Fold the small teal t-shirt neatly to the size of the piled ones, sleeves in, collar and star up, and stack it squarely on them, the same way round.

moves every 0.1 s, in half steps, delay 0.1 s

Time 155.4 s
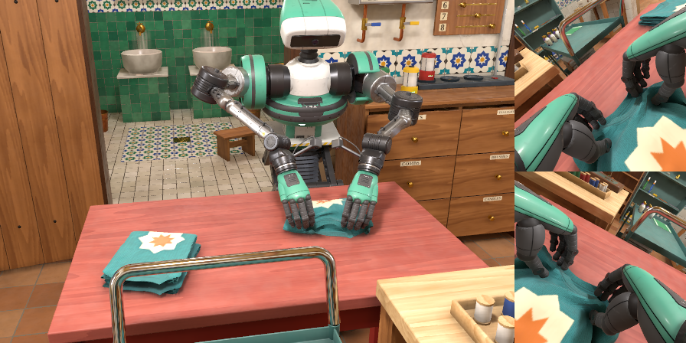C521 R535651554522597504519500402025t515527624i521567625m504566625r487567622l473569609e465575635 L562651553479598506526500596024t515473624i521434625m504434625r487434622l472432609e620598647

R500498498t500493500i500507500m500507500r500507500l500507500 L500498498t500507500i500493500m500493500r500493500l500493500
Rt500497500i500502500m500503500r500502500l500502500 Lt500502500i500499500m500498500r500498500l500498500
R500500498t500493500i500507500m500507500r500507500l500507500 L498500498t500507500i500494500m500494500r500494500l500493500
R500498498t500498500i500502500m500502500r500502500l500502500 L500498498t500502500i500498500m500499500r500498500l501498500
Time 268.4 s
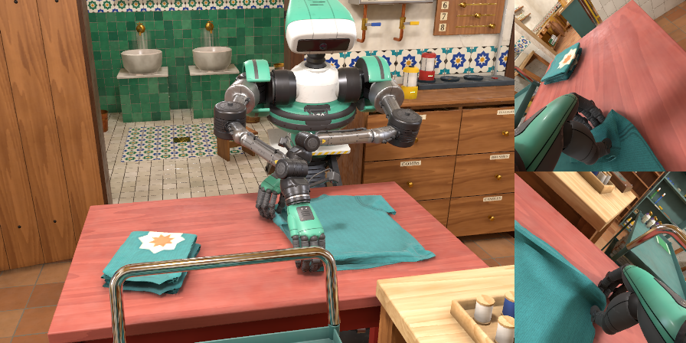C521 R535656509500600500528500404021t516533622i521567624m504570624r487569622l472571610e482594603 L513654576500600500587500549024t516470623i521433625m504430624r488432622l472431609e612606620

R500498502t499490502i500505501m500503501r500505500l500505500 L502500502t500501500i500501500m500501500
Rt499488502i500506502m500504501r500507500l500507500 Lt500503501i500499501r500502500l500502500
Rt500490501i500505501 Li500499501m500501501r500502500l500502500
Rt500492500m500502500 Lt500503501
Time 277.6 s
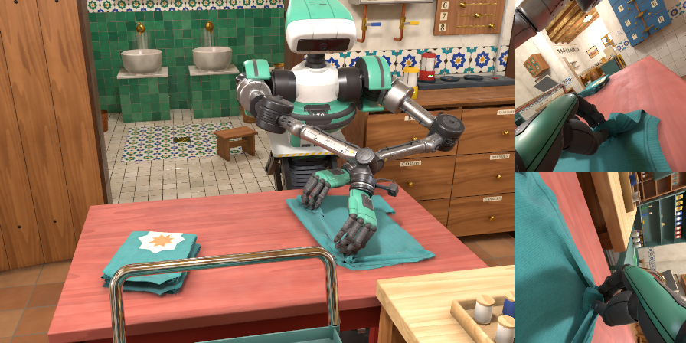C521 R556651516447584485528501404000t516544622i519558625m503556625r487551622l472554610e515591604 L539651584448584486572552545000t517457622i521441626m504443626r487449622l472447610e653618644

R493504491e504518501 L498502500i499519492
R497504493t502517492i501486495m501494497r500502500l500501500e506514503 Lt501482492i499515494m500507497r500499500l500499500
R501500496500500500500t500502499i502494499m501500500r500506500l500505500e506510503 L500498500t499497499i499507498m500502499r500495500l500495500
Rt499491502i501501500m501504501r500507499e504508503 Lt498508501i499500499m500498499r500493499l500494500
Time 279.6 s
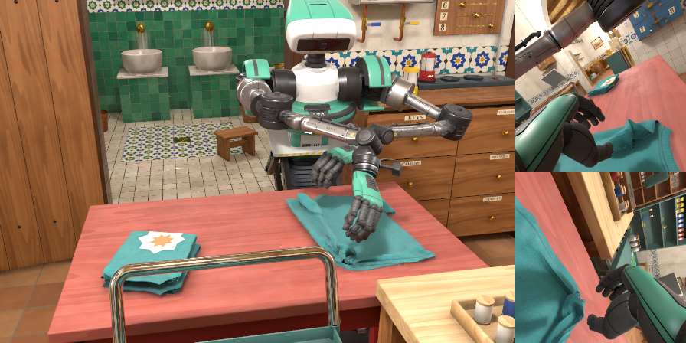C521 R557636514454588486532502405039t514520624i521574625m504574625r487575622l472577609e507587603 L552634584456588483570545555040t515480624i521426625m504426625r487425621l472423609e663607650

R434458522507490479500t501499500m500501500r500501500 L597474489509476481500t500503500i500498500m500498500r500498500l500498500e537456538
R423462526507490479500 L606476484509474481500m500498500l500498500e534454540
R414468529509488479500t500499500 L609478478509474481500i500498500m500498500r500498500l500498500
R412474531509488479500 L605482474509474479500
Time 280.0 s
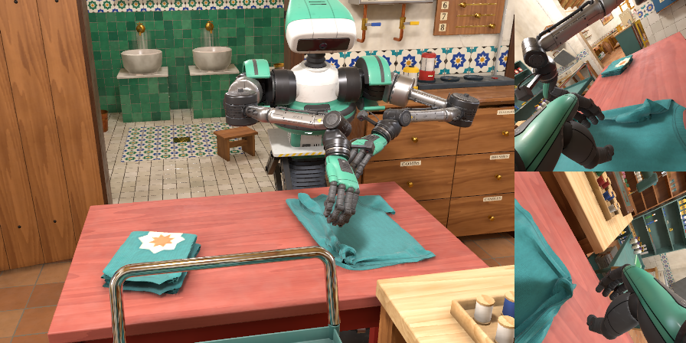C521 R546629518467593487538501408040t515519624i521574625m504575625r487575622l472577609e488585602 L570629582469593482565534568045t514483624i521424625m504424625r487423621l472421609e668601656

R412478531509488479500 L598486469509474479500
R416486533511488481500 L584490465509472481500
R422494532511484483500 L569494462511470483500
R430498534508480487500 L557498458510468489500
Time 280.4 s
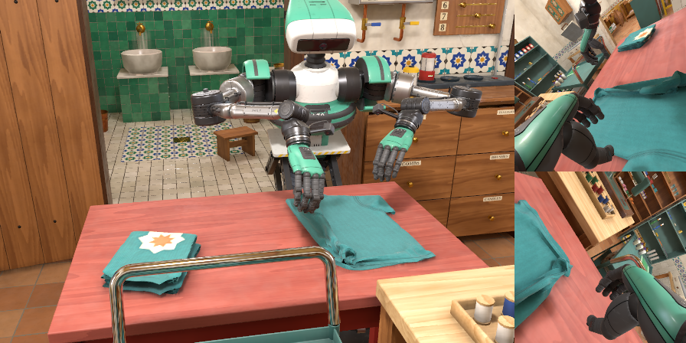C521 R527625526483598491548500412041t515519624i521574625m504575625r487575622l472577609e460587610 L593626574488598484553520583046t514483624i521422625m504422625r487422621l472420609e671595660

R434502534507478491500 L551500455509464493500
R436500535507478493500 L548500453509462497500
R438500535507478493500 L544500452509464497500e485494469
R442500535507480493500 L540504450509466497500e483492467
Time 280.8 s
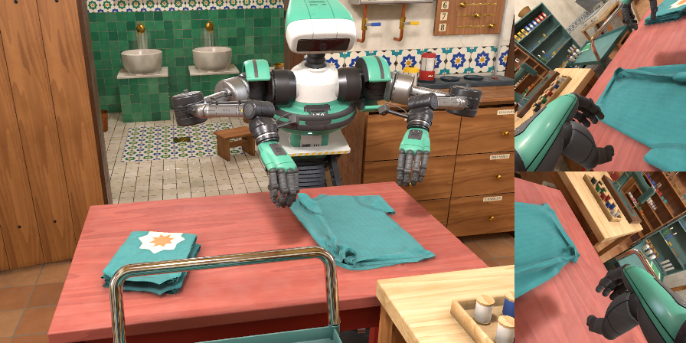C521 R514625533491599493561500421041t515519624i521574625m504575625r487575622l472577609e447589619 L604627565495599490530512595046t514483624i521422625m504422625r487422621l472420609e669595655

R444500536507480495500 L539504447509466497500
R446500536507480495500 L532506448508468499500
R448500534507482495500 L528506450506470499500
R452500533505484495500 L524508451505472497500
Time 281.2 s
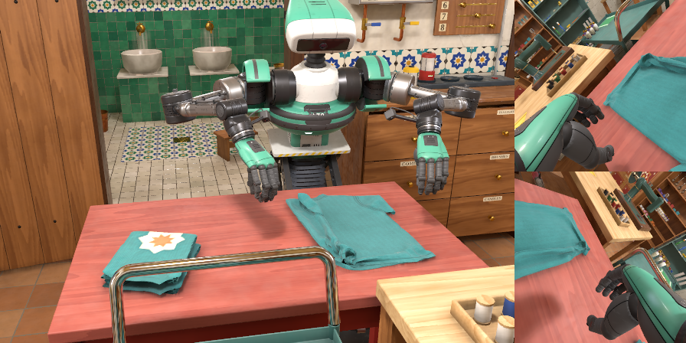C521 R503625541495600496572501430041t515519624i521574625m504575625r487575622l472577609e439590627 L611628554498600495507505600046t514483624i521422625m504422625r487422621l472420609e664594647

R457500532505484495500 L522508453505474497500
R461500530505486495500 L517508454506476499500
R465498527505488497500 L512508459504480499500
R479500517502492498500 L506506475502488498500
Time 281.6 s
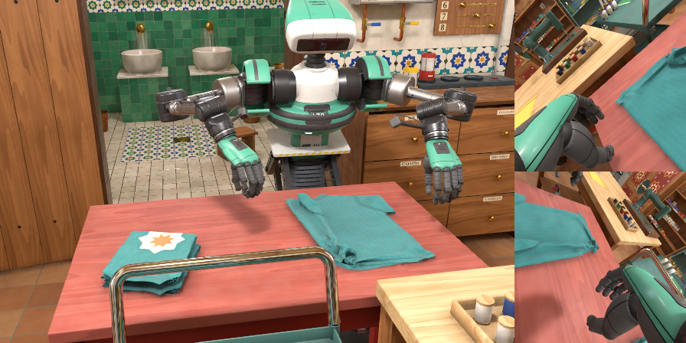C521 R494625547499600499579500438041t515519624i521574625m504575625r487575622l472577609e434590634 L615630544499600500489500599046t514483624i521422625m504422625r487422621l472420609e658594640

hold
hold
R500498500 L502498502
hold
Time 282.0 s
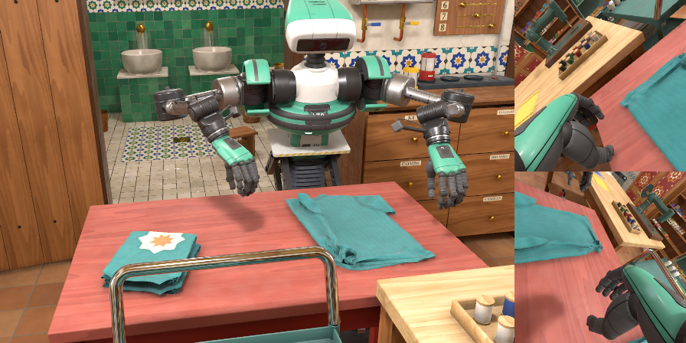C521 R493625549500600500580500440041t515519624i521574625m504575625r487575622l472577609e434590635 L616630542500600500486500599046t514483624i521422625m504422625r487422621l472420609e657594639

hold
B502496500
B509486500
B517475500
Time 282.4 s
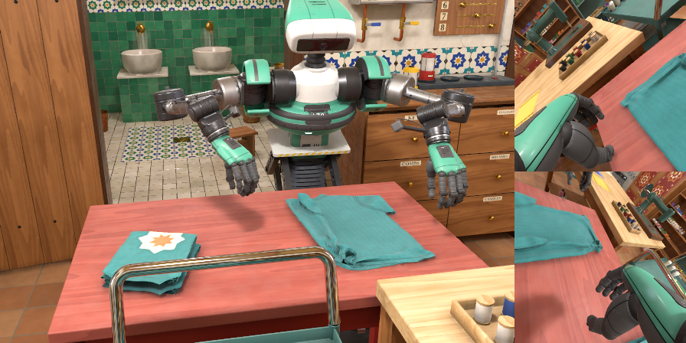C521 R492624549500600500580500440041t515519624i521574625m504575625r487575622l472577609e432590633 L615630542500600500486500599046t514483624i521422625m504422625r487422621l472420609e655594637

B521468500
B519471500
B512482500
hold
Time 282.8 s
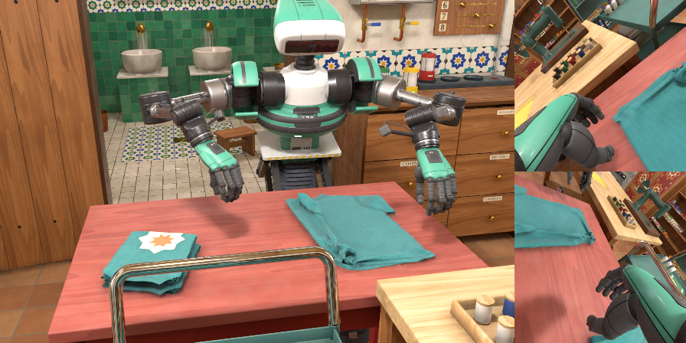C521 R480626538500600500580500440041t515519624i521574625m504575625r487575622l472577609e422590624 L603631531501600501486499599046t515483624i521422625m504422625r487422621l472420609e645594628

hold
hold
hold
hold
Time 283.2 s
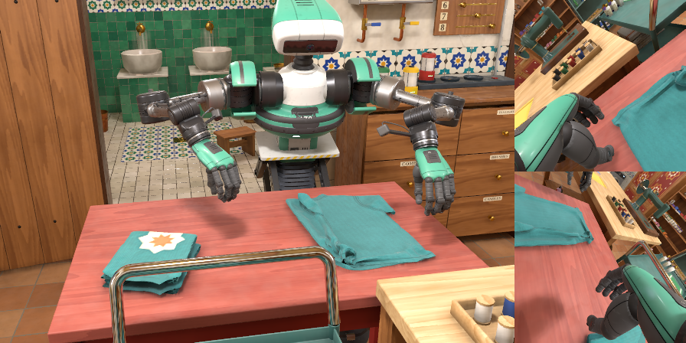C521 R482624539500600499580500440041t515519624i521574625m504575625r487575622l472577609e423590624 L605630533500600500486500599046t515483624i521422625m504422625r487422621l472420609e645594629

hold
hold
hold
hold
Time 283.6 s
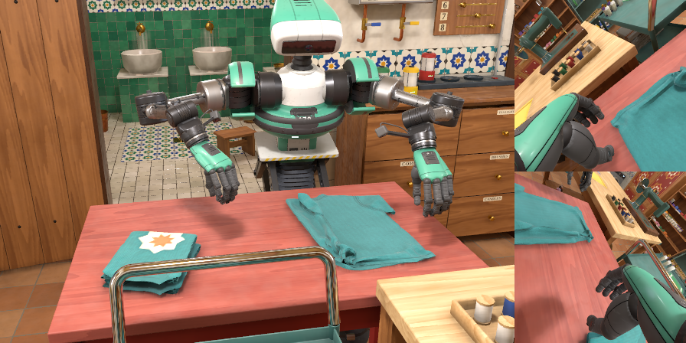C521 R480625538500600500580500440041t515519624i521574625m504575625r487575622l472577609e422590624 L604630532500600500486500599046t515483624i521422625m504422625r487422621l472420609e645594628

hold
R508504515500494500500
R517506531500486500500r500499500
R524508542500482500500t500501500m500499500
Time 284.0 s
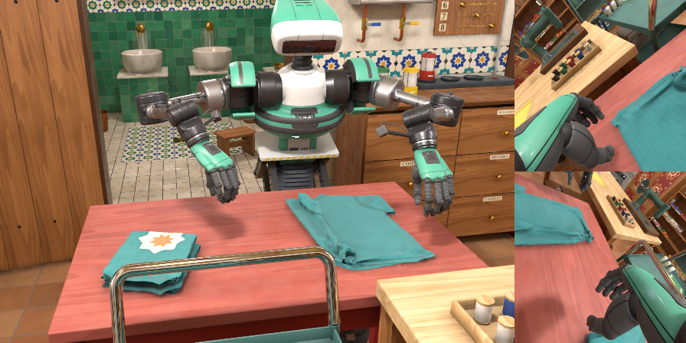C521 R482625540500600500582500443041t515519624i521574625m504575625r487575622l472577609e422590625 L604630532500600500486500599046t515483624i521422625m504422625r487422621l472420609e645594629

R527510547500480500500i500499500l500499500
R531514549500478500500t500504500i500498500
R535516550500476500500t500501500i500499500m500499500r500499500
R536518552502474500500t500503500i500499500
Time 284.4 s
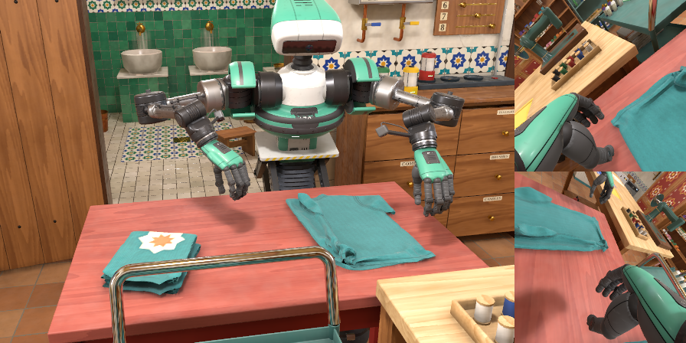C521 R488628550500600499590500456038t515521624i521573625m504574625r487575622l472576609e420591628 L604630532500600500486500599046t515483624i521422625m504422625r487422621l472420609e645594629

R538520553502472500500t500499500m500501500
R540522553500472500500m500499500
R544524553500472500500
R545524551500472500500
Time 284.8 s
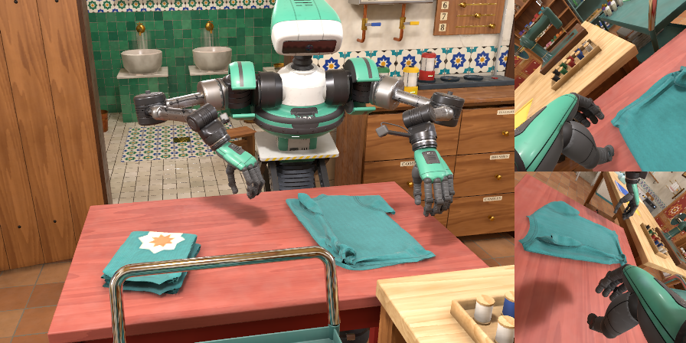C521 R495632559500600500596500472038t515521624i521573625m504574625r487574622l472576609e420592629 L604630532500600500486500599046t515483624i521422625m504422625r487422621l472420609e645594629

R545528549502472500500
R545528548502474498500
R546530546500476498500
R544532541500478500500e510506485
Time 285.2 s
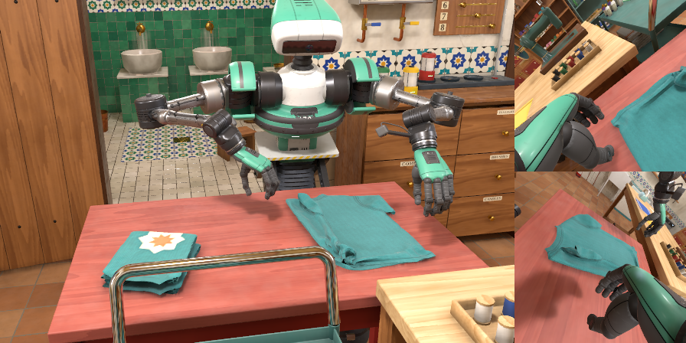C521 R504637570500600500600500491037t515520624i521573625m504573625r487574622l472576609e421594627 L604630532500600500486500599046t515483624i521422625m504422625r487422621l472420609e645594629

R541532537500478500500
R539528532500480500500
R538530532500482500500
R534526526500484500500
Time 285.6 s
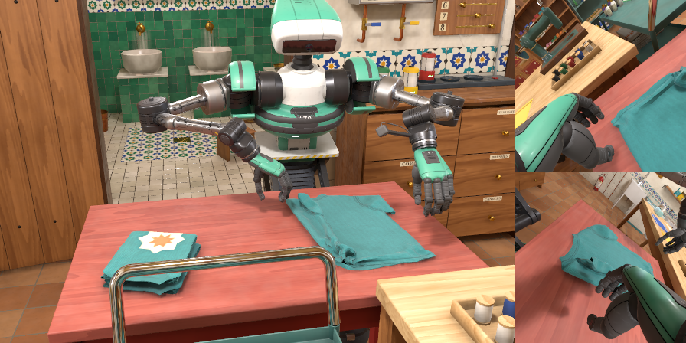C521 R514644578500600500600500508037t515520624i521573625m504573625r487574622l472576609e424597623 L604630532500600500486500599046t515483624i521422625m504422625r487422621l472420609e645594629

R529524521500486500500
R526514514
R525504510
R525498508
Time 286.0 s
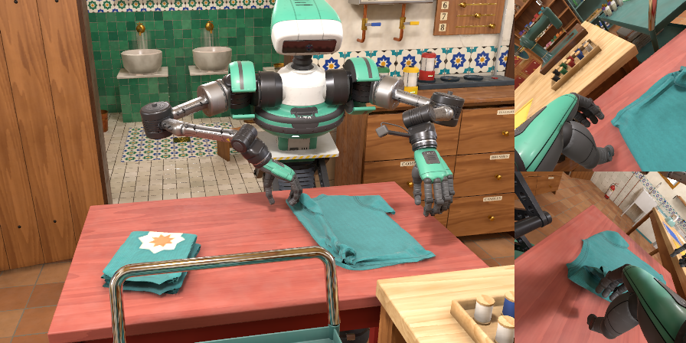C521 R520648582500600500599500516037t515520624i521573625m504573625r487574622l472576609e427599620 L604630532500600500486500599046t515483624i521422625m504422625r487422621l472420609e645594629

R527500508
R529500509
R531500509
R535500508
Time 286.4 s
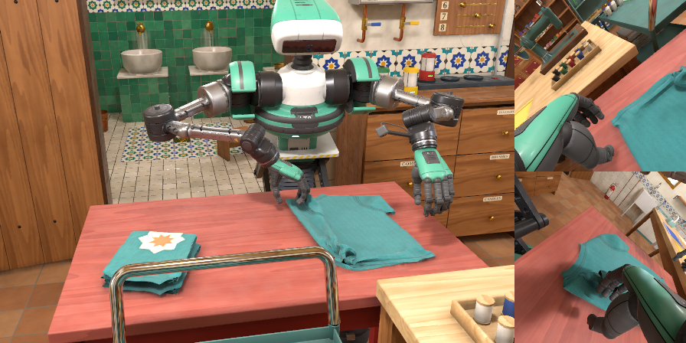C521 R525649584500600500599500516037t515520624i521573625m504573625r487574622l472576609e429600617 L604630532500600500486500599046t515483624i521422625m504422625r487422621l472420609e645594629

R535500509
R535500509
R535502509e521500479
R533508507
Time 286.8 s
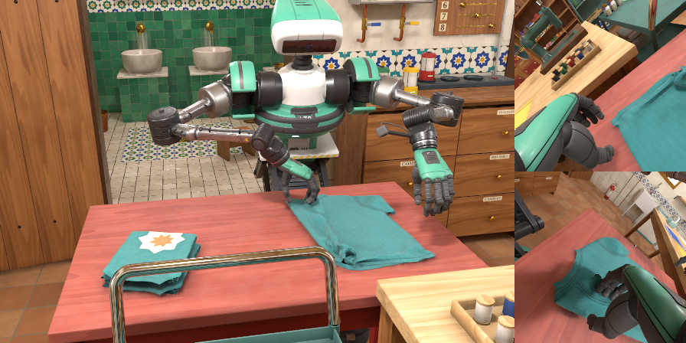C521 R532649585500600500599500516037t515520624i521573625m504573625r487574622l472576609e433602613 L604630532500600500486500599046t515483624i521422625m504422625r487422621l472420609e645594629

R531512509
R527512508
R525514506
R521514505
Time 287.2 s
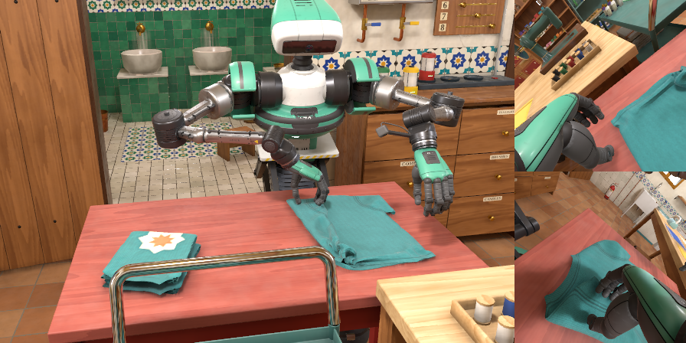C521 R540651587500600500599500516037t515520624i521573625m504573625r487574622l472576609e439603609 L604630532500600500486500599046t515483624i521422625m504422625r487422621l472420609e645594629

R517512505
R510508504
R506500501
R504478501i500501500
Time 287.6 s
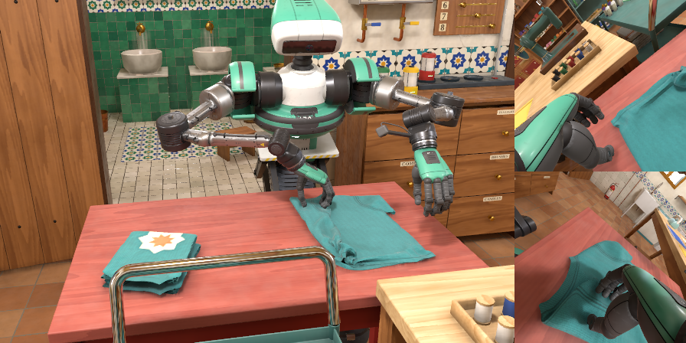C521 R543653588500600500599500516037t515520624i521572625m504573625r487574622l472576609e440604608 L604630532500600500486500599046t515483624i521422625m504422625r487422621l472420609e645594629

R506454501
R512442500
R516444500
R522460501
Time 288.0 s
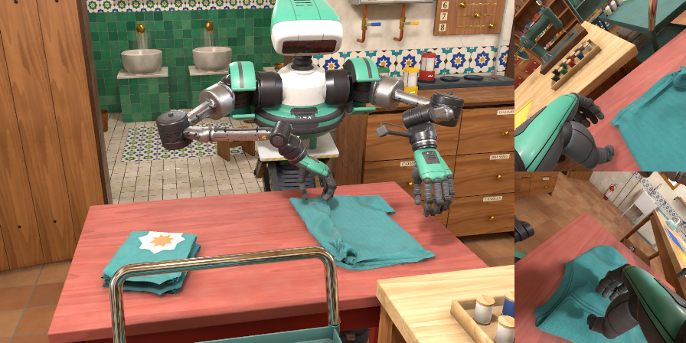C521 R545645587500600500599500516038t515520624i521573625m504573625r487574622l472576609e442601606 L604630532500600500486500599046t515483624i521422625m504422625r487422621l472420609e645594629

R528474500500498500500
R540484502e536492477
R550488504e542492474
R562490508500498500500e553494472
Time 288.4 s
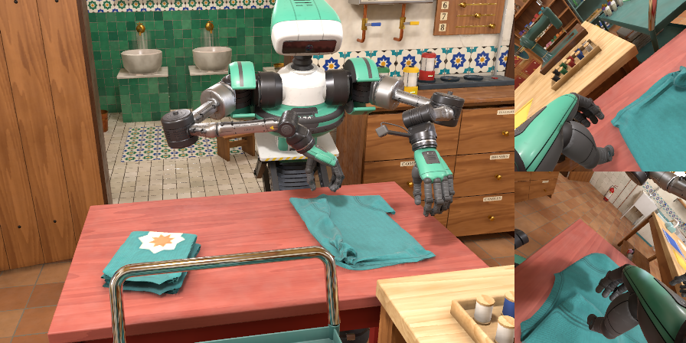C521 R550640587500600500599500517038t515520624i521573625m504573625r487574622l472576609e447600603 L604630532500600500486500599046t515483624i521422625m504422625r487422621l472420609e645594629

R569492511e561498471
R577492512500498500500e569498472
R579494512e573498475
R581494513500498498500e574496479
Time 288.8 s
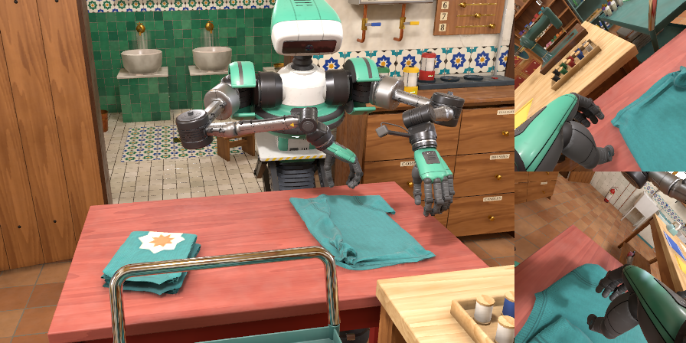C521 R566638589499600500598501518038t515520624i521573625m504573625r487574622l472576609e463599595 L604630532500600500486500599046t515483624i521422625m504422625r487422621l472420609e645594629

R581498513
R577498512
R567498512
R539498508
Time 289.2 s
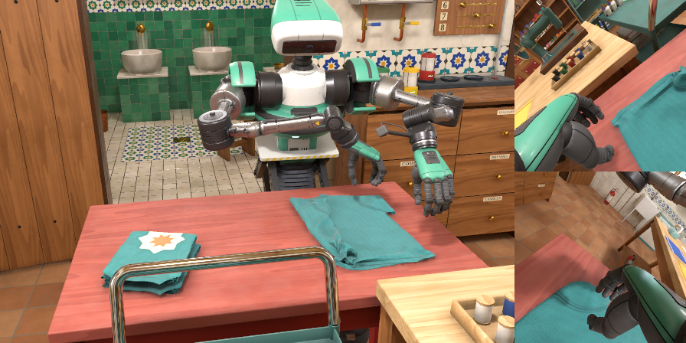C521 R583638592500600501598500519038t515520624i521573625m504573625r487574622l472576609e478599592 L604630532500600500486500599046t515483624i521422625m504422625r487422621l472420609e645594629

R514500502
R500500500
hold
R496498499
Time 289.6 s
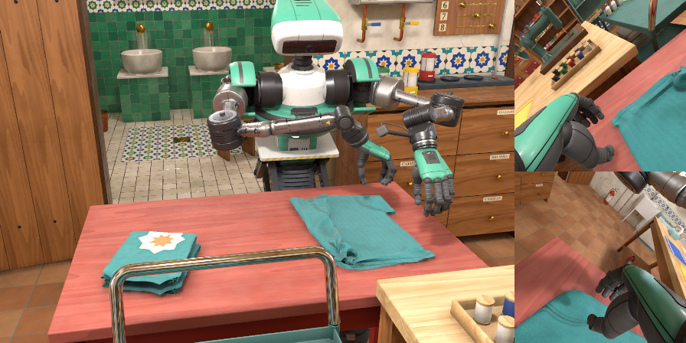C521 R586638592500600500598500519038t515520624i521573625m504573625r487574622l472576609e480599592 L604630532500600500486500599046t515483624i521422625m504422625r487422621l472420609e645594629

R480498499500498500500
R460500498
R444500495
R438500494
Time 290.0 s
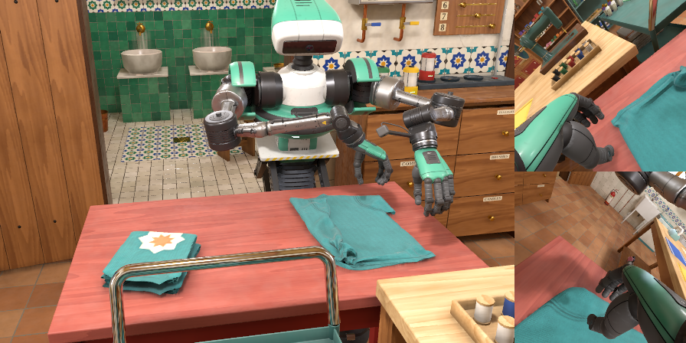C521 R582637592500600500598500520038t515520624i521573625m504573625r487574622l472576609e476599593 L604630532500600500486500599046t515483624i521422625m504422625r487422621l472420609e645594629

R436500494500498500500e440496511
R434502496
R434502496
R434502498500498502500
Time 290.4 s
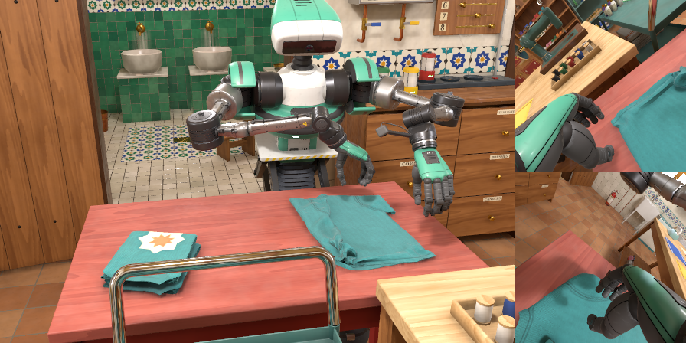C521 R567638591501600500598499521038t515520624i521573625m504573625r487574622l472576609e460600596 L604630532500600500486500599046t515483624i521422625m504422625r487422621l472420609e645594629

R436502498
R438504498
R441504499502498500500
R445506500
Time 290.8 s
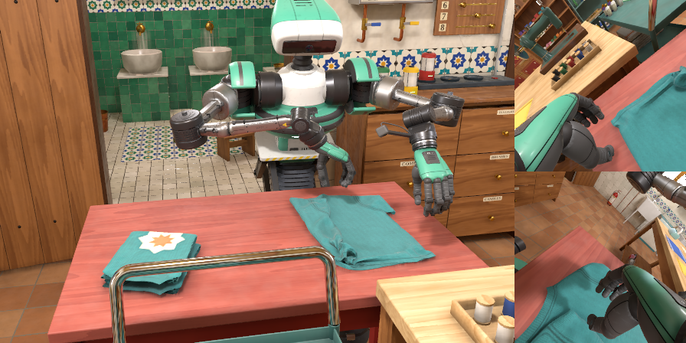C521 R556638591500600500598500521038t515520624i521573625m504573625r487574622l472576609e451600600 L604630532500600500486500599046t515483624i521422625m504422625r487422621l472420609e645594629

R451506501
R455510503500498502500e462494522
R459520504
R463534504
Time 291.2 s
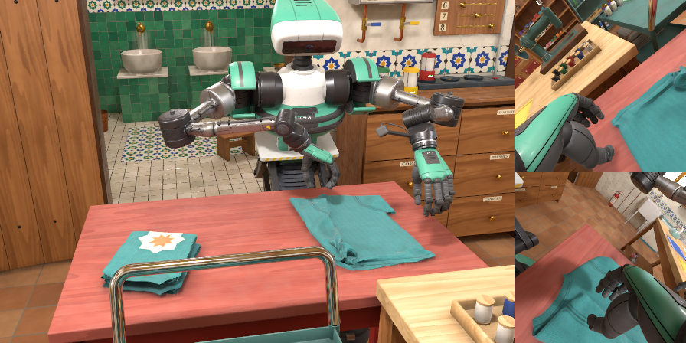C521 R544640591500600500597500523038t515520624i521573625m504573625r487574622l472576609e440600607 L604630532500600500486500599046t515483624i521422625m504422625r487422621l472420609e645594629

R471544504
R482548501
R492546501
R496538499
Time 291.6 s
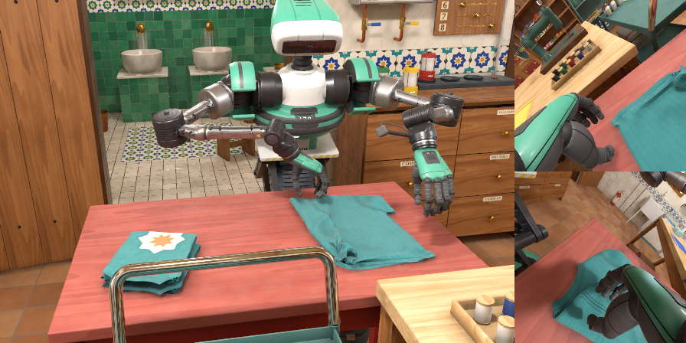C521 R539648591500600500597500523038t515520624i521573625m504573625r487574622l472576609e437602610 L604630532500600500486500599046t515483624i521422625m504422625r487422621l472420609e645594629

R494522499
R490508498
R488500498
R486498498
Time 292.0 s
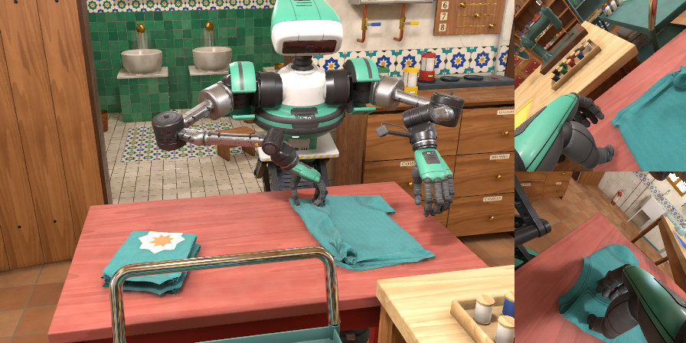C521 R537654591500600500597500523038t515520624i521573625m504573625r487574622l472576609e436604612 L604630532500600500486500599046t515483624i521422625m504422625r487422621l472420609e645594629

R486500498
R488500496
R488500496
R486500496
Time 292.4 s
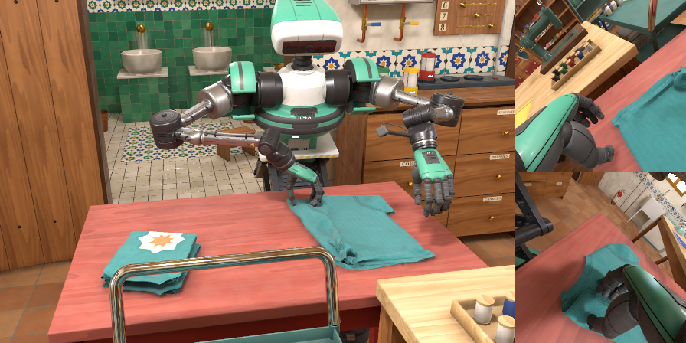C521 R535654591500600500597500523038t515520624i521573625m504573625r487574622l472576609e435604613 L604630532500600500486500599046t515483624i521422625m504422625r487422621l472420609e645594629

R486500498
R488498498
R488498498
R488500498
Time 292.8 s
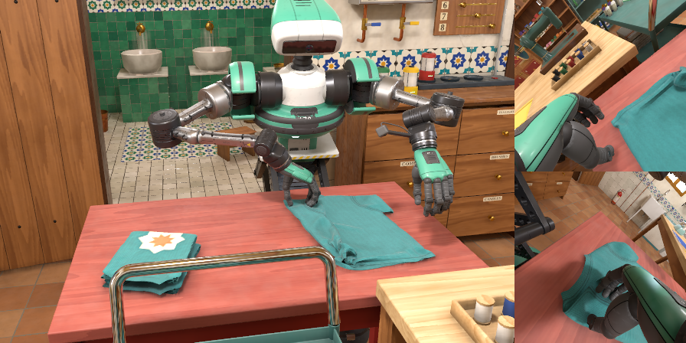C521 R532654590500600500597500523038t515520624i521573625m504573625r487574622l472576609e433603614 L604630532500600500486500599046t515483624i521422625m504422625r487422621l472420609e645594629

R492500499
hold
hold
hold
R502480500 L501498496500504500500i500501500r500501500l500501500
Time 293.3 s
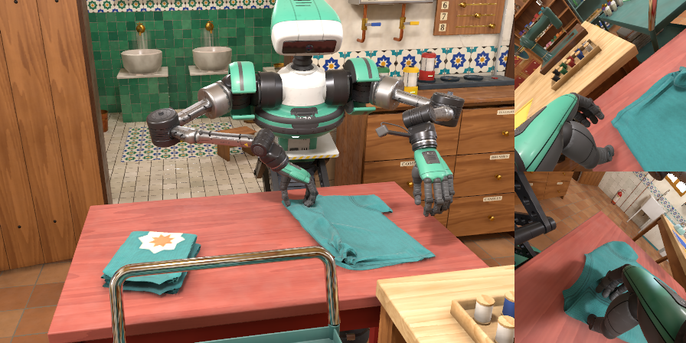C521 R531653590500600500597500523038t515520624i521573625m504573625r487574622l472576609e432603615 L604630532500600500486500599046t515483624i521422625m504422625r487422621l472420609e645594629

R504462501 L501500492500508500500t501499500i501500500
R506450499e503480492 L502500490500512500500t501495500i500502500m500501500
R508454499e504480490 L502502490500514500500t500499500m500502500r500502500l500501500
R512464500 L502502490500514500500t500497500i500502500m500501500l500501500
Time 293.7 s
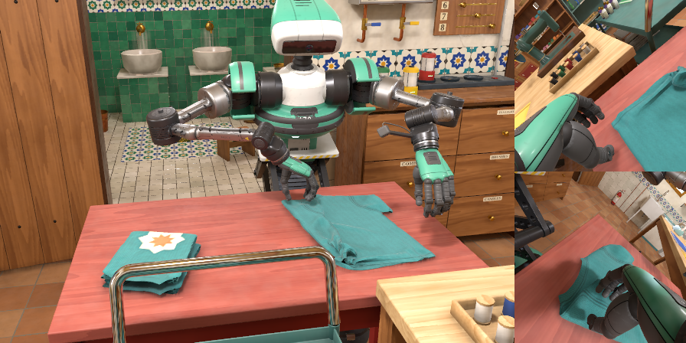C521 R531647590500600500597500523038t515520624i521573625m504573625r487574622l472576609e432601614 L604630531500600500491500600045t515482624i521423625m504422625r487422621l472421609e645594628

R518480501 L502506488500514500500t500493499i500505500m500502500l500502500
R526490500500498500500 L500504486498516500500t500499500i500501500m499500500
R536494502 L500506488498516500500t500496500i500503500m500502500r500502500l500502500
R548496503500498500500 L500506488500518500500t500503500i500499500
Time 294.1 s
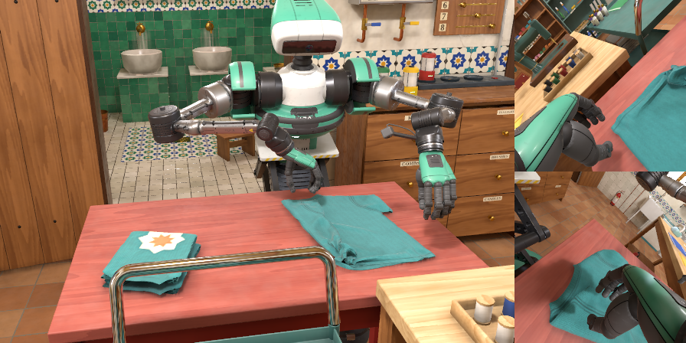C521 R535642589500600500597500524038t515520624i521573625m504573625r487574622l472576609e435599611 L605631528500600500502500600037t515477624i521427625m504424625r487424621l472422609e644595627

R558496505500498498500 L502508488500518500500t500502500i500501500m500502500
R568498506500498498500 L502510488500518502500i500499500l500501500
R578498508500498500500 L502514488500518502500i500501500m500501500r500501500
R584498509500496500500e573498461 L502514488500520500500t500497500i500502500
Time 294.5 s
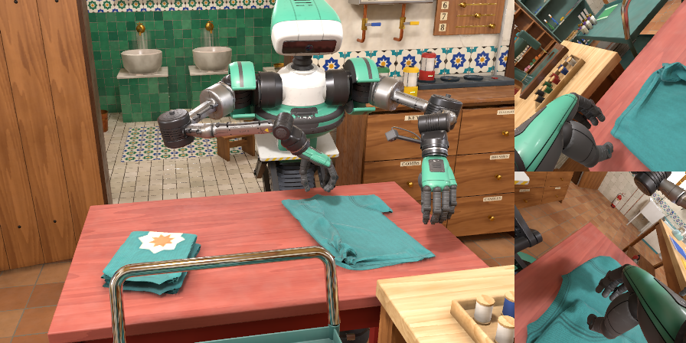C521 R549642590500600500597500525038t515520624i521573625m504573625r487574622l472576609e448602602 L605633525500600500516500599038t515479624i521427625m504426625r487426621l472424609e642596626

R586498507 L502518490500520500500t500499500i500501500m500501500l500501500
R586498507498498500500 L500516490500518500500t500497500i500502500
R584498509498498500500 L500518490500518500500t500501500i500499500
R578496508 L500518490498518500500
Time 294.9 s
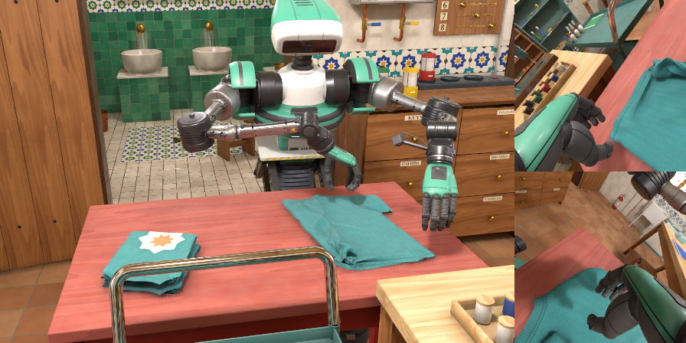C521 R564642591499600501596501527038t515520624i521573625m504573625r487574622l472576609e460601597 L605637523500600500528500596035t515478624i521428625m504427625r487427621l472425609e640598625

R572498507500498498500 L501520492498518500500i500499500r500501500
R562500506 L501520494500518500500
R552500504500498498500e550494494 L499520494500516500500
R540502502 L499522494500510500500
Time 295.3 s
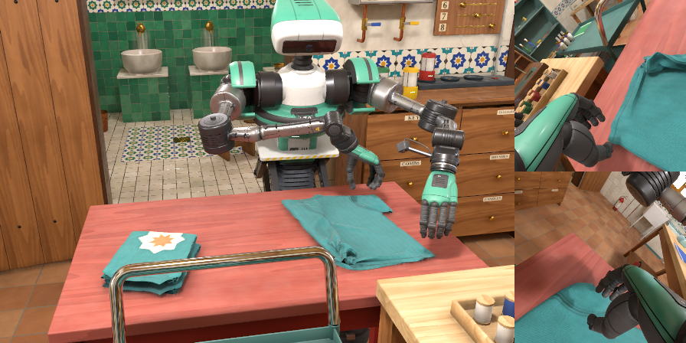C521 R581641593500600501596500529038t515520624i521573625m504573625r487574622l472576609e477601593 L605641521500600500542500591036t515479624i521428625m504427625r487427621l472425609e637600623

R532508501498498500500 L501524496500506500500
R524524500 L501530496
R520538499 L499532496
R514546498 L499532496
